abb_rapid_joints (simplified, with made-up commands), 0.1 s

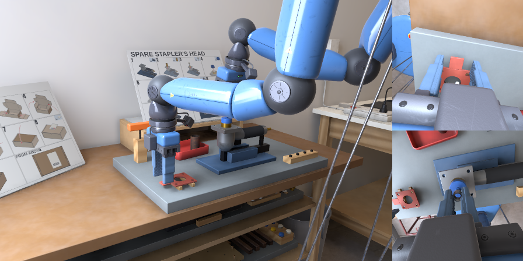R joints -42 17 95 -8 -103 42, 457 86 214, 20 0 -98, -3 -100 0, 15. L joints 19 0 90 0 -90 69, 418 333 67, 0 0 -100, 100 -3 0, 46. Torso joints 845. Base. Camera -310 746 419, 79 -56 -27, -57 -82 2
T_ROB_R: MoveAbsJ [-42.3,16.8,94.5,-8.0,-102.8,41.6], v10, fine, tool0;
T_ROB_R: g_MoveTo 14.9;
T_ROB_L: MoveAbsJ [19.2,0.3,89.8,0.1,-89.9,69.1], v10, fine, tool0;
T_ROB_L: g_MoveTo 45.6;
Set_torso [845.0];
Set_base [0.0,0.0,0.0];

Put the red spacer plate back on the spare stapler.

T_ROB_R: MoveAbsJ [-42.2,16.6,93.7,-8.0,-101.5,41.6], v60, fine, tool0;
T_ROB_R: g_MoveTo 0.1;
Set_base [0.0,-0.1,0.0];
